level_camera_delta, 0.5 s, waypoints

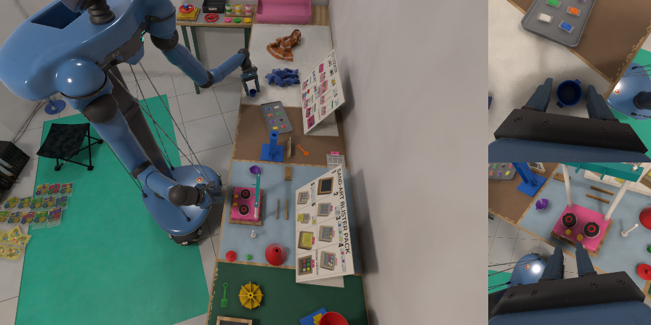R -136 1038 503, 56 76 34, 52 0 -86, 26. L 25 1161 1283, 25 79 -56, -91 -1 -41, 64. Base. Camera 1191, -2 84 55, 100 3 0

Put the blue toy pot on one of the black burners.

R500500500 L500500500501500499460 B500500500
